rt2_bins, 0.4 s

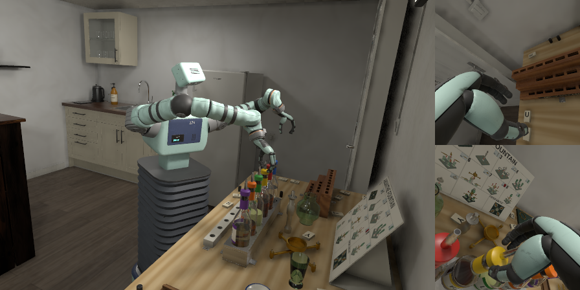R 551 124 1084, 0 0 -100, 100 0 0, 36, tips 13 15 104, 17 64 105, 3 63 105. L 328 479 1161, 0 0 -100, -37 -93 0, 44, tips 13 -11 105, 18 -68 105, 3 -68 106. Base. Camera 1314 -672 1448, -78 57 -25, 57 82 6

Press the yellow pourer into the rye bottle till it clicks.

0 127 128 131 128 128 128 149 128 129 128 128 128 128 128 127 128 128 128 128 128 128 128 113 128 128 128 128 128 128 128 128 128 128 128 128
